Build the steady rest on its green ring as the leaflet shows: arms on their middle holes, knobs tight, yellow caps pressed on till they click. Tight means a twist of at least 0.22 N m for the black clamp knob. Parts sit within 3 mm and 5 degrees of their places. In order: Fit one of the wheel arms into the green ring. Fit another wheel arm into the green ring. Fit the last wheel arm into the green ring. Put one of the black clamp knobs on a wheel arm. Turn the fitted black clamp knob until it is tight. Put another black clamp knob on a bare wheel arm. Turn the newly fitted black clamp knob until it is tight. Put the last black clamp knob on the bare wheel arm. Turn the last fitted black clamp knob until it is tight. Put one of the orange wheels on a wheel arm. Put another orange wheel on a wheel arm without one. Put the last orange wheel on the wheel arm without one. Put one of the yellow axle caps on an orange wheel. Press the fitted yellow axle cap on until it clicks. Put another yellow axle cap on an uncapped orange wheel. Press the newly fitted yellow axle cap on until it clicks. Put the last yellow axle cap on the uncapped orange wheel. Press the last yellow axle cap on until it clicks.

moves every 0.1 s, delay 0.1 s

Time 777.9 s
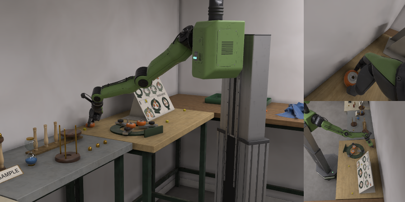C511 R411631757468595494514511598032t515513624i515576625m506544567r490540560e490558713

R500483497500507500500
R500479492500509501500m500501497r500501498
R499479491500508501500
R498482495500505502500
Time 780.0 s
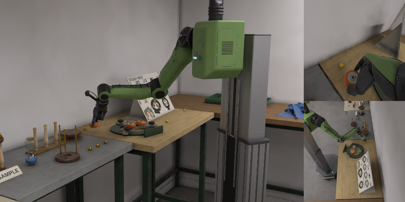C511 R422623725468595493508510599032t515513625i515576625m506545563r490543556e509573715

hold
hold
R499504503
R498510507
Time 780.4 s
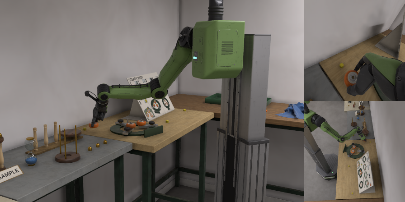C511 R422623725469595492508511599032t515513625i515576625m506545563r490543556e509573715

R498515509500498500500
R498517508500497500500
R500514505500496500500
R500508502
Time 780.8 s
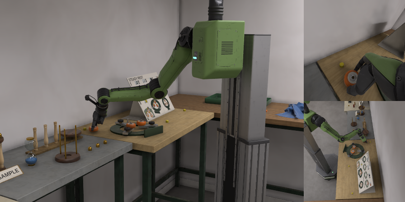C511 R421630728469595491505511599032t515513625i515576625m506545563r490543556e508573714

R501503500500498500500
hold
R500500500
hold
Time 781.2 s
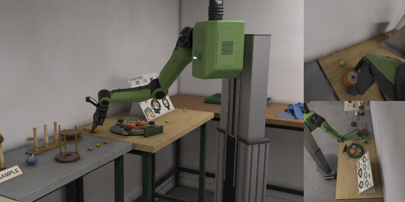C511 R421631728469595490502511599032t515513625i515576625m506545563r490543556e509573714

hold
Rt500516498i502484497
Rt500505500i501495500
Rt500499500i500501500
R501498500500501500500t500498500i500502500
R501489500500505500500t500497500i500503500
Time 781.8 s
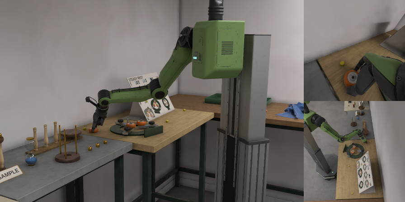C511 R421631728469595490502511599035t514511625i515577626m506545563r490543556e509573714

R500479500500509501500t500496500i500504500
R499475499500511501500t500492500i500511500m500499505r500498504
R500477499500511500500t500495500i500509500m500498507r500497506
R500486500500507499500m500499509r500497507
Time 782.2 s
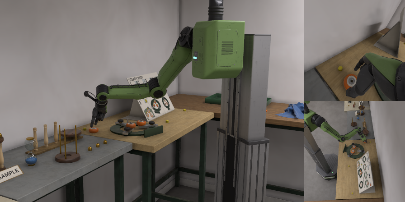C511 R421623728467594495515511598044t514506625i515585626m506544565r490542558e507572715

R500495500t501500500m500500506r500499506
Rm500501504
Rm500500502r500501503
hold
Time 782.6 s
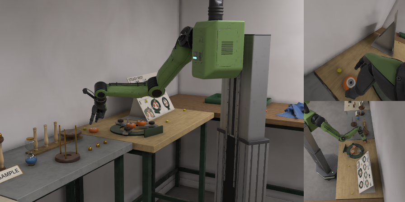C511 R421621728468595496519511598047t515504625i515588626m506544573r490540565e505571714

Rt500499500i501503500m500500505
Rt500493500i504509500m499502521
Rt500488499i506511500m498522542
Rt500486498i506511499m500555545
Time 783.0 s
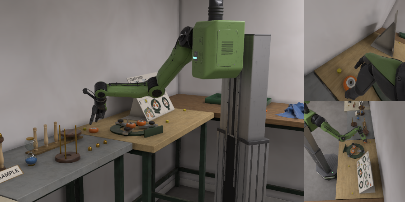C511 R421621728468595496519511598053t515501625i517594626m506543587r490540566e506571715

Rt500489498i505507499m501554530
Rt500494499i503506499m502538511
Rm501519500
hold
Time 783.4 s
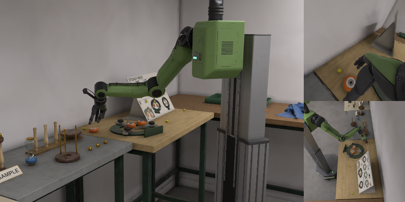C511 R421621729468595496519511598096t515488623i523605624m506599626r490540566e506571715

hold
R500498500501494497500t500505502i500499501m500499500
R500497500503488493500t500515501i500491501m500489500
R501495500504484490500t500516501i500488501m500488500
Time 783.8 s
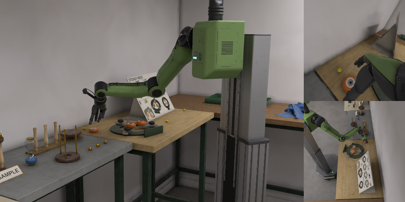C511 R421620728471596495514509599096t515490624i523604625m506605625r490540566e506571715

R501494500504481489500t500511500i501487500m500488500
R501494500505479488500i501496500m500495500
R502495500505479487500t500501499i500496500m500495500
R502495501504483489500t500500498
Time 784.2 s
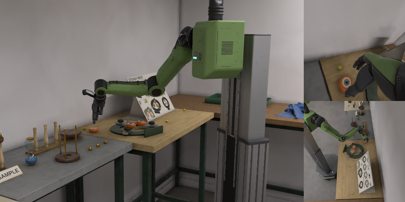C511 R422618729490599497486502599072t515504626i524592625m506592625r490540566e505570716

R501496501503487492500t500502501i499493500m500493500r500500499
R500498500502493496500t500501500i500499500m500499500r500499500
R500499500t500508500i500497500m500496500r500500499
R500499500500500500500t500498499i500502500m500502500r500500501
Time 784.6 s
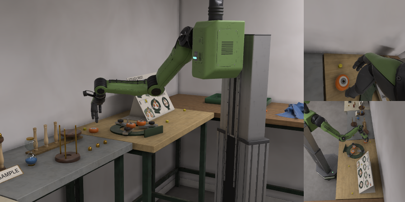C511 R423617729500600500470500595066t515506625i523588625m506587625r490540566e505569717

Rt500501500i500498500m500499500r500501500
R500502499500499500500t500496499i500502500m500502500r500500501
R497509498500494500500
R494517496500488500500
R493526496500484500500t500499500
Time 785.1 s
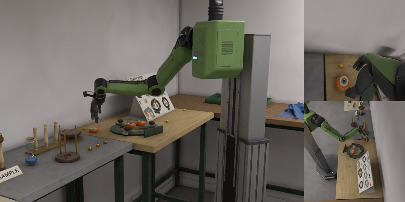C511 R423618729500600500466500594067t515506624i523588626m506588625r490540566e505569717

R495531496500483500500
R498526498500487501500
R500517499500492501500
R500508499
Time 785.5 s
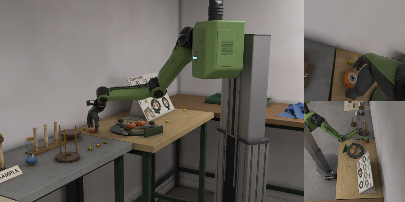C511 R420630728500600500446500584069t515505624i523589625m506588625r490540566e508572715

hold
hold
hold
Rt500505500i500496500m500496500
Rt500506500m500495500
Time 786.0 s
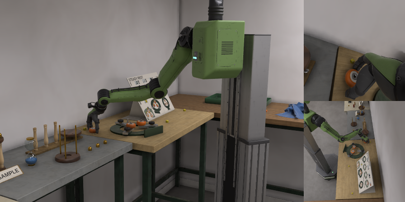C511 R420632727500600500444500583069t515505624i523589625m506588625r490540566e508572715

Ri500496500m500495500
Rt500505500i500496500m500495500
Rt500505500i500495500m500495500
Rm500495500
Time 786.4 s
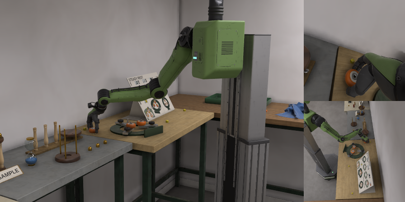C511 R420632727500600500444500583056t515511624i523583625m506582625r490540566e508572715

Rt500504500i500495500m500495500
Rt500504500i500495500m500499500
Rt500499500i500495500
R500497500500501500500t500503500i500499500m500498500
R500486500500505500500t500511499i500496500m500494499r500500498
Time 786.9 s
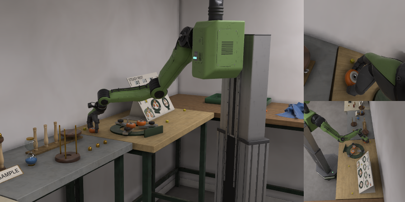C511 R420632727500600500444500583051t515513624i524578626m506579625r490540566e508572715

R499473499500509500500t501520497i499493499m500491498r500500497
R496460495500510500500t501521496i499491498m500490497
R493453490501506501500t502521496i499489498m500488497r500500497
R490453481501497502500r500500497
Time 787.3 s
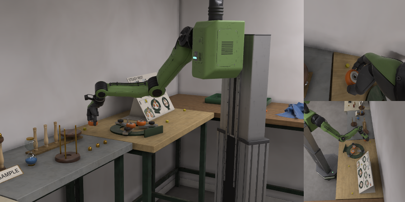C511 R419618726499600500454500589047t515515624i524578625m506578625r490540563e506570716

R488457474502488502500
R487457471503483503500r500500497
R487457470503482504500
R488458470504482506500r500501497
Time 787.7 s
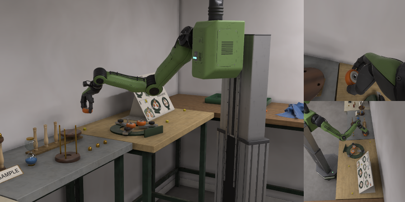C511 R414599715494600503439494579047t516515624i524578625m506578625r490540560e503568715

R489458470504482507500
R489458470504482508500
R488459470504482510500r500501498
R486460469504482513500
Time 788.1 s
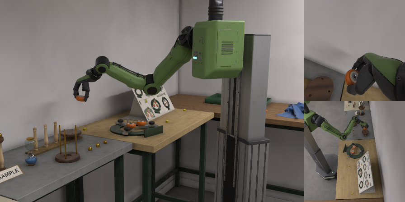C511 R409580703482598506421482559047t516515624i524578625m506578625r490541558e500567714

R485463470503483514500
R486469475502487513500
R489477481501491510500
R494488489500495506500
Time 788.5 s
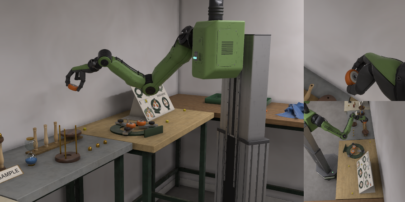C511 R402565692463593504415464539047t516515624i524578625m506578625r490542556e498567711

hold
hold
hold
hold
hold
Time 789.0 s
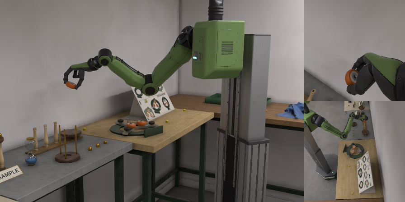C511 R401564690459591503416461537047t516515624i524578625m506578625r490542556e498567711

hold
R500501499
hold
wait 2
B500500505
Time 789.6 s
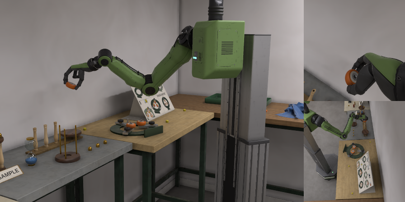C511 R401564690460591502415462537047t516515624i524578625m506578625r490542556e498567710

B500500517
B500500534
R500499498500500500500 B500500550
R500499497 B500500561
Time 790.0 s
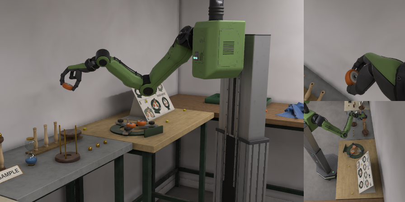C511 R398564677459591499413462531047t516515624i524578625m506578625r490542556e495567706

B500500565
R500499499 B500500564
B500500557
B500500546
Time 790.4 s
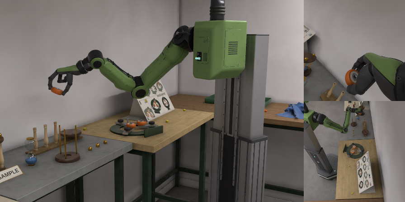C511 R395564641460591492409462514047t516515624i524578625m506578625r490542556e484567689

R501500501 B500500530
B499500514
R500500502 B493500511
B484500523
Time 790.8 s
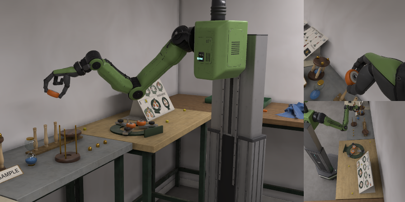C511 R396564627461591489408462507047t516515624i524578625m506578625r490542556e480567679

B473499541
R504497499 B464498556
B457498565
R502498500 B455497567
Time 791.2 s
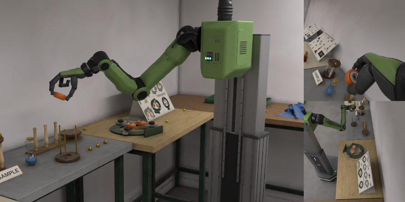C511 R409564612463591484408462494047t516515624i524578625m506578625r490542556e485567675

B457497566
B461498559
B469498546
R499501499 B479499532
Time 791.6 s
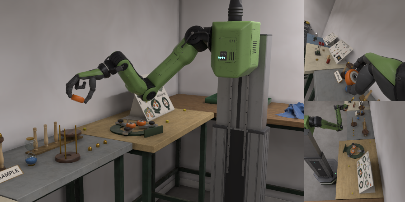C511 R430564594467591477410462478047t516515624i524578625m506578625r490542556e493567670

R499501499 B490499513
R498502499 B493500495
B486500479
B474500465
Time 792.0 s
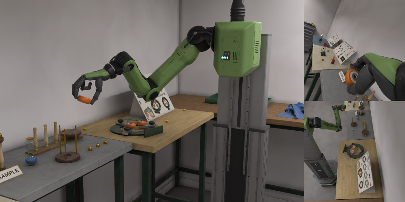C511 R434564593467591476411462475047t516515624i524578625m506578625r490542556e496567670

R503496507 B462501452
B453502440
B447503433
R501499501500500500500 B443503429
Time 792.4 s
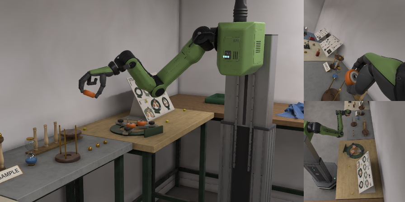C511 R434564635464591482408461489047t516515624i524578625m506578625r490542556e505567697

B441504427
B441504427
B445504432
B450503439
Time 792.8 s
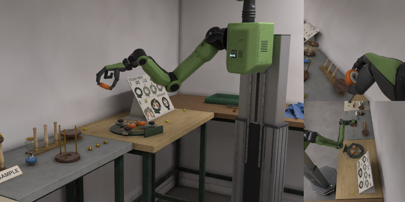C511 R445564693461591490408462509047t516515624i524578625m506578625r490542556e528567738

B458502450
R498501496 B468501462
R498501496 B479501474
B491501488
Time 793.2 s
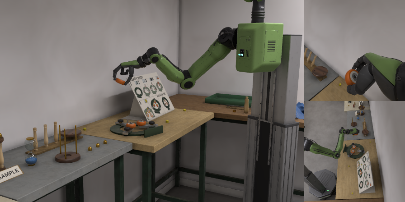C511 R460564729459591495410461522047t516515624i524578625m506578625r490542556e550567765

R498501497 B499500490
B501500479
R498501499 B500500460
R502499503 B500500445
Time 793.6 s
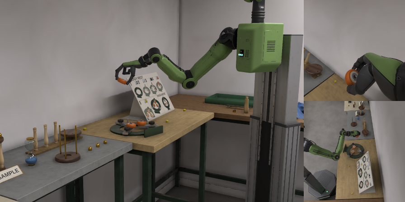C511 R461564738460592498412462527047t516515624i524578625m506578625r490542556e554567770

R503498505 B500500436
B500500434
B500500437
B500500445
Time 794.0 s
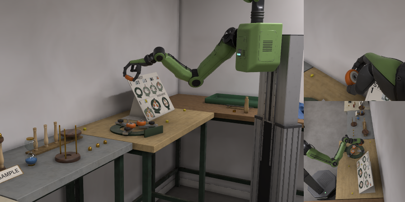C511 R469564774460591506418461543047t516515624i524578625m506578625r490542556e566567786

B500500457
R501499499 B500501474
hold
R499500497
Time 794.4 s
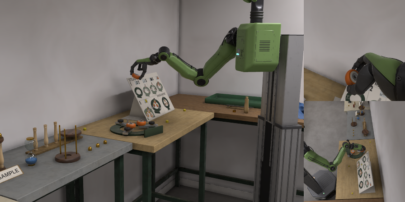C511 R477564793461591510424462552047t516515624i524578625m506578625r490542556e576567795

hold
hold
hold
R495512496500498497500 B500500500
